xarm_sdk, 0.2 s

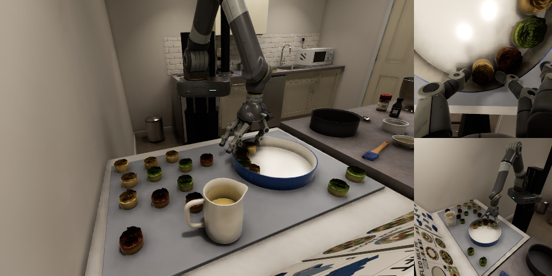R 456 257 64, 1 -3 -100, 46 -89 3, 48, tips 0 -36 176, 30 113 166, 0 35 178, -30 112 166. Base. Camera 1183 153 435, -90 -9 -43, -8 100 -4
arm.set_servo_cartesian([456.4, 257.4, 63.9, 178.0, 0.1, 27.2])
arm.set_gripper_position(270)
arm.move_thumb(0.0, -36.5, 175.9)
arm.move_index(30.3, 112.9, 166.1)
arm.move_middle(0.0, 35.2, 178.0)
arm.move_ring(-30.3, 112.1, 166.0)
base.move(0.0, 0.0, 0.0)

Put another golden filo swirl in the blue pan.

arm.set_servo_cartesian([458.1, 259.1, 83.8, 178.0, 0.1, 27.2])
arm.set_gripper_position(311)
arm.move_thumb(0.0, -39.7, 175.9)
arm.move_index(30.3, 112.9, 166.2)
arm.move_middle(0.0, 38.4, 178.0)
arm.move_ring(-30.3, 112.2, 165.9)
